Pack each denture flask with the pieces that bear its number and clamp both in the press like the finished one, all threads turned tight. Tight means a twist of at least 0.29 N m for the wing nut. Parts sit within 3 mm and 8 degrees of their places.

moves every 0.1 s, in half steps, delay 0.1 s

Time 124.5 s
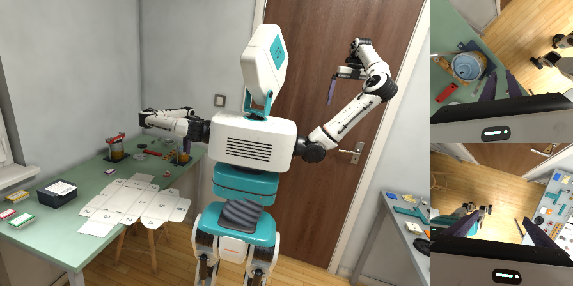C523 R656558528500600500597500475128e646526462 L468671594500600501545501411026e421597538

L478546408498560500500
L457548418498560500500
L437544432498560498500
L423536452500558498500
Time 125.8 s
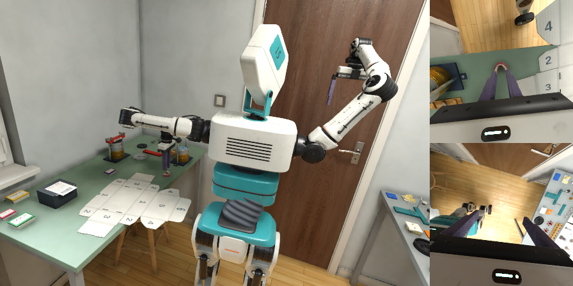C523 R656558528500600500597500475128e646526462 L441684574500600500469500405026e410588512

L500506500500502500536
L500512500
L498516500
L498516500
L500516500500502500500
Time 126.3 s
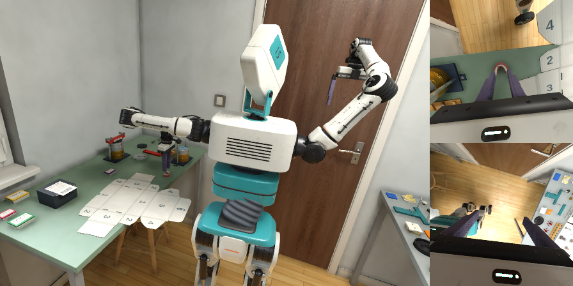C523 R656558528500600500597500475128e646526462 L441686574500600500468500405056e410589513

L502518500
L500520500
L500520500
L500520500
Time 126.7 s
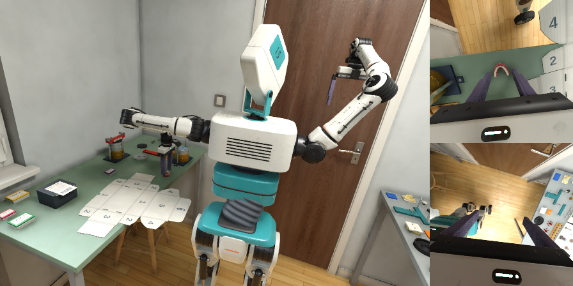C523 R656558528500600500597500475128e646526462 L441691574500600500467500406062e411590514

L500520500
L500514500502502502500
hold
L500500500500500500500
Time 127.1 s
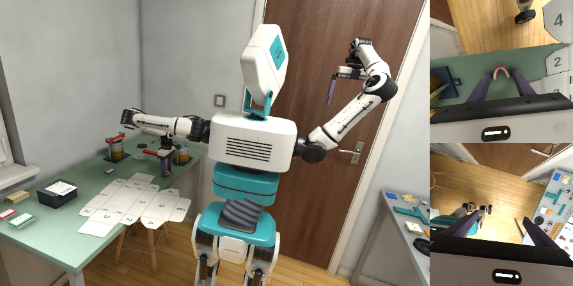C523 R656558528500600500597500475128e646526462 L441694574499600500466500406062e411590515

hold
hold
L500498500500500500485
hold
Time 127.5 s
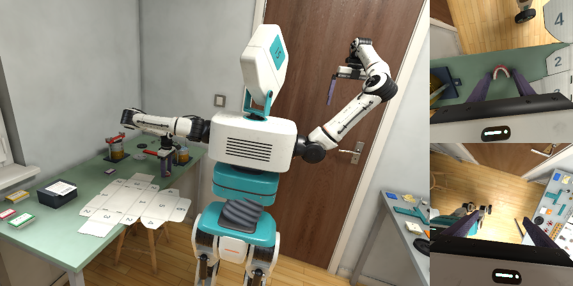C523 R656558528500600500597500475128e646526462 L441694574500600500466500406062e411590516

hold
hold
L500498500
L500480500500500500493
L500460504500500500504
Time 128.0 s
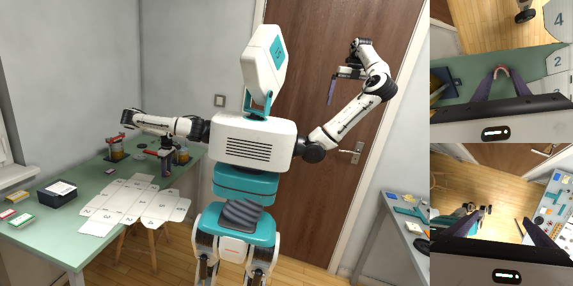C523 R656558528500600500597500475128e646526462 L441692574500600500466500406052e411590515

L496442519
L492432537
L488434560
L486444576500502500500
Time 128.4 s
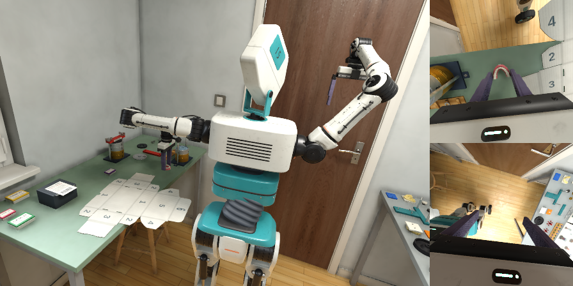C523 R656558528500600500597500475128e646526462 L439678582500600500466500406052e411590516

L485454588
L485460592
L490464594500502502500
L494468595
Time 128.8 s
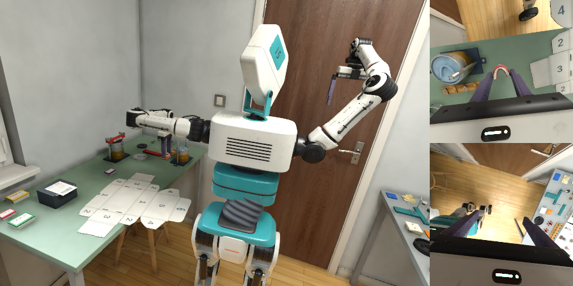C523 R656558528500600500597500475128e646526462 L436669602500600499465499406052e416595530

L502474598e544508580
L510478597
L530484591502502502500
L552494577
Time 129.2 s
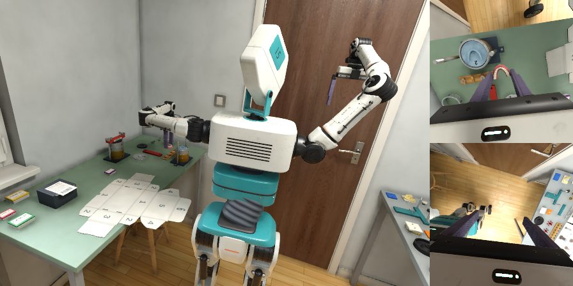C523 R656558528500600500597500475128e645526462 L439664622500600499464499407052e428596549

L567504547
L574512516
L562514496
L541510490
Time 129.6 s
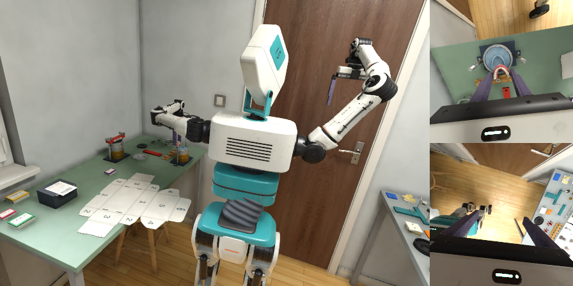C523 R656558528500600500597500475128e645526462 L454665628499600500464500407052e435598556

L521506494
hold
hold
hold
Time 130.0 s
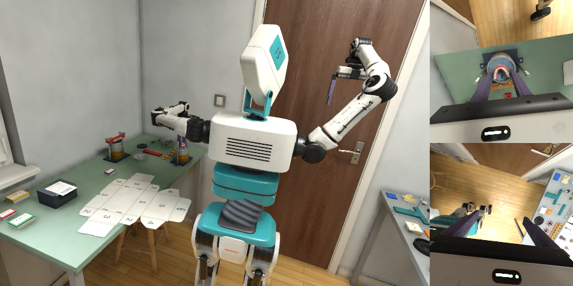C523 R656558528500600500597500475128e645526462 L457666627500600500464500407052e435599556

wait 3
L498510498500502500500
L498520498
L500522498502502500500
L500516500
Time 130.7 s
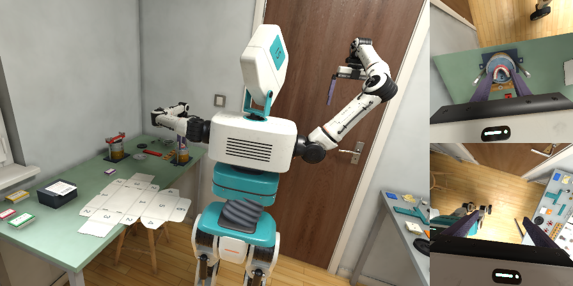C523 R656558528500600500597500475128e645526462 L457669627500600500463500407052e434600555

L498508500
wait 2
L500502500500500500510
L500502500500500500506
hold
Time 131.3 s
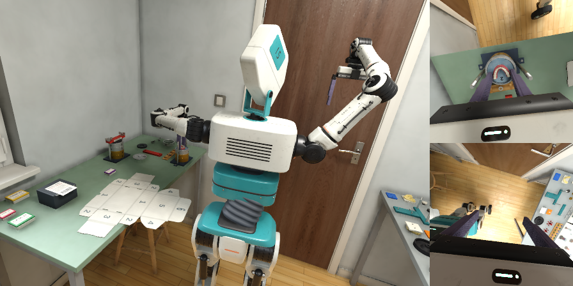C523 R656558528500600500597500475128e645526462 L456670627500600501463501407052e434600555

hold
hold
hold
L500488500
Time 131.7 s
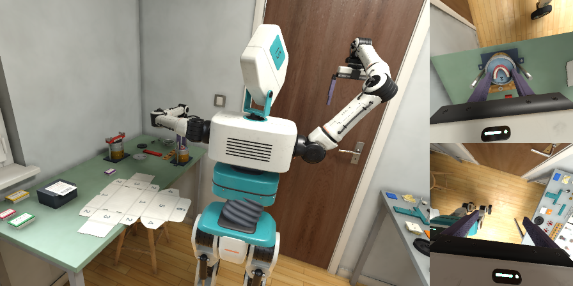C523 R656558528500600500597500475128e645526462 L456670627500600501463500407058e434600555

L500464500
L496436500500492500500
L494416499500476498500
L479410492500462498500e489466493
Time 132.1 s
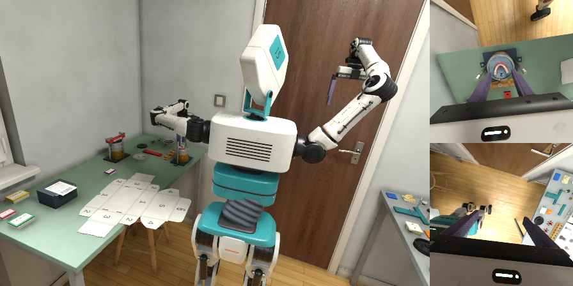C523 R656558528500600500597500475128e645526462 L456658627500600501470501404058e434596555

L456420482498454498500e480466482
L435446475498450498500
L418480468500450496500
L410506465500450496500
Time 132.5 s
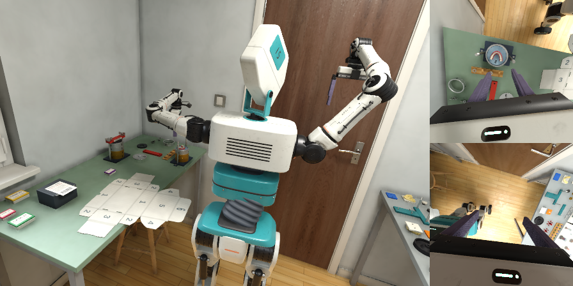C523 R656558528500600500597500475128e645526462 L440646621502600501512501401058e427592548

L408524465500448498500
L412536467500448498500
L414542467500450498500
L416546468502450498500
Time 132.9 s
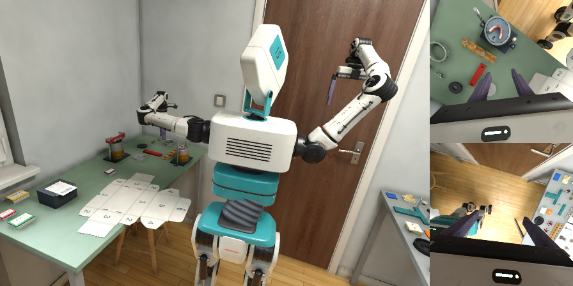C523 R656558528500600500597500475128e646526462 L423653614504600502545500411058e420593538

L419550470502448500500
L419552470502448500500
L419554470502450498500
L420554470502450498500
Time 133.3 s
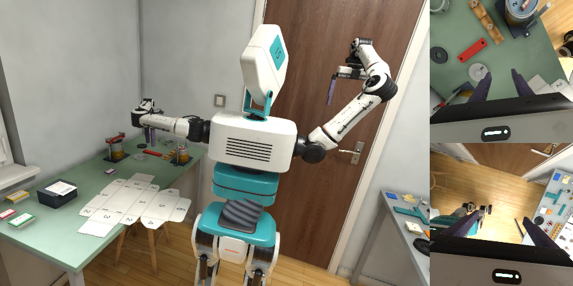C523 R656558528500600500597500475128e646526462 L405664607504600505576500435058e416594530

L420554470502450500500
L423550472502450500500
L427544473502454500500
L437534478502464500500
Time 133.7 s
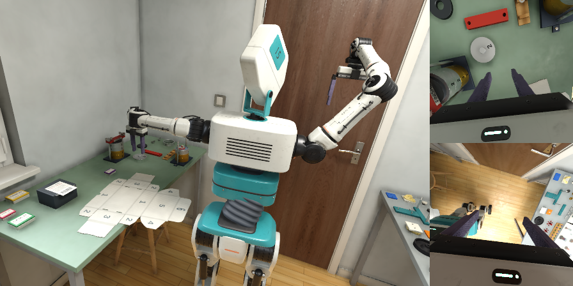C523 R656558528500600500597500475128e646526462 L388675601503600507595500468058e415595528

L452522483502474502500
L471510489502484502500
L487502495500492500500
hold
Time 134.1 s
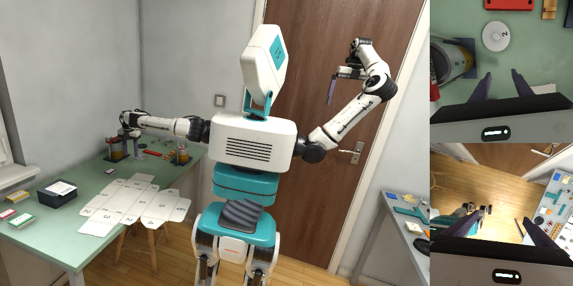C523 R656558528500600500597500475128e646526462 L381678598502600509598500481058e415596528

hold
hold
B503500500
B513500500
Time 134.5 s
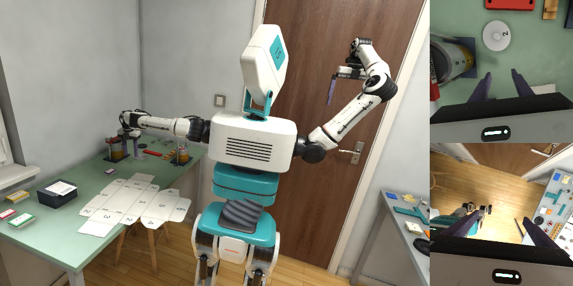C523 R656558528500600500597500475128e646526463 L381678598502600508598500481058e415596529

B526500500
B539500500
B550500501
B557500501
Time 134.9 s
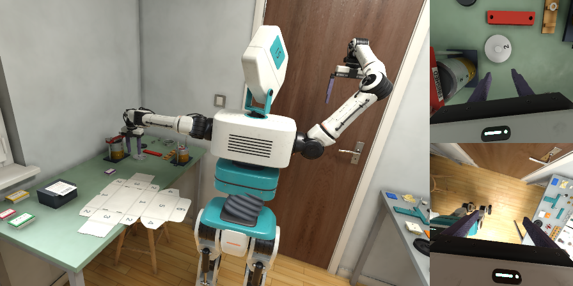C523 R659558543500600500597500475128e649526478 L385678614502600509598500481058e419596544

B560500500
B560500500
B557500501
B550500501
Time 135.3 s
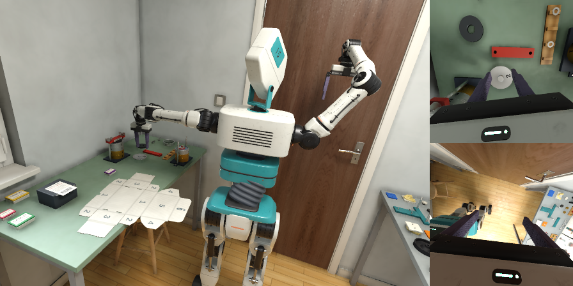C523 R666558570500600500597500476128e656526504 L391678639502600508598500481058e425596569

B540500500
B528500500
B515500500
B508500495
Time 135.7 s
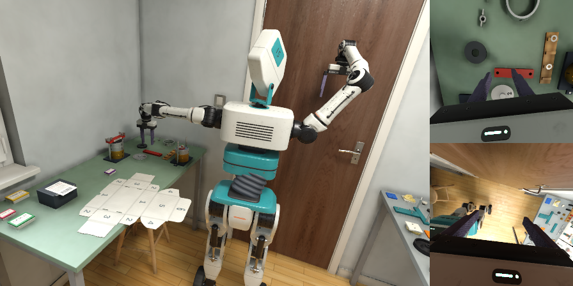C523 R669558583500600500597500476128e659526517 L394679653502600508598500481058e429596582

B513500481
R502500498 L502500502 B524499463
B534498451
L505502508 B536499451
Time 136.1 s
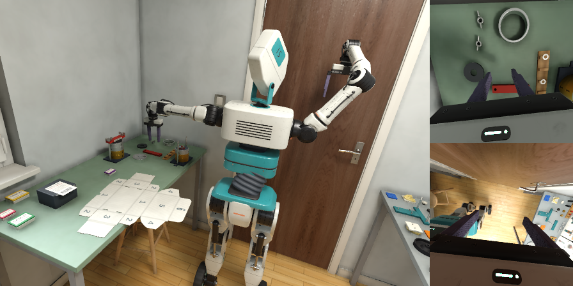C523 R679558580500600500593500464128e661526515 L414679681503600508595500470058e438596603

B529499460
B516500478
L497498494
R496498496 L495498492502500500500
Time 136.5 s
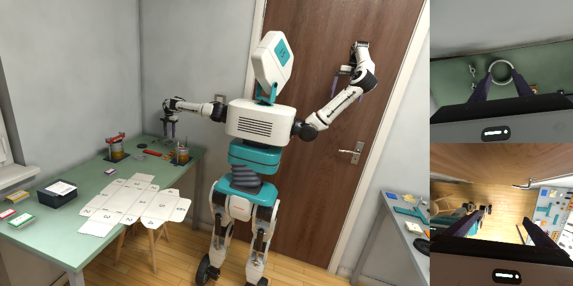C523 R683558579500600500591500459128e662526516 L425678696503600507593500464058e447596621

hold
hold
hold
hold
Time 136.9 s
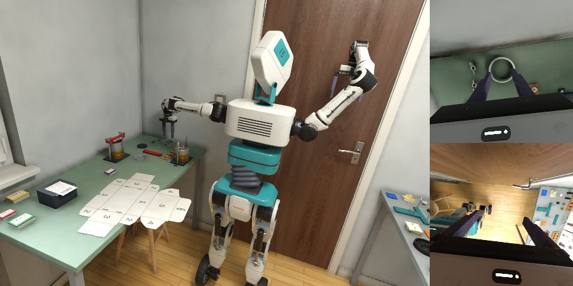C523 R683558579500600500591500459128e662526516 L424678694503600508594500465058e446596619

hold
hold
hold
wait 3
L500504500494500503500
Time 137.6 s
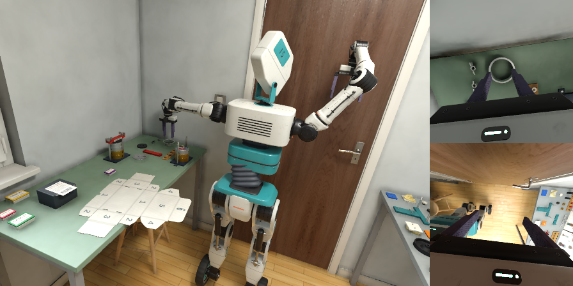C523 R683558578500600500591500459128e662526516 L424678694503600508594500465058e446596619

L502508500490500503500
L502512500490502503500
L502516498490502503500
L502512498494500503500
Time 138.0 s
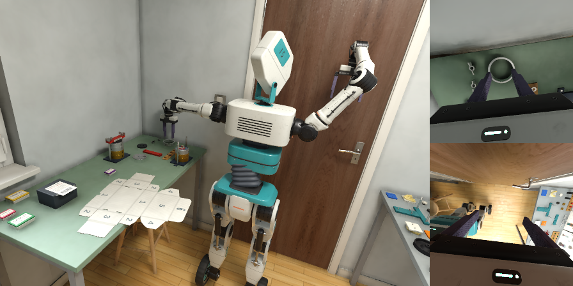C523 R683558578500600500591500459128e662526516 L424681694501600501593500464058e450599625

hold
hold
hold
hold
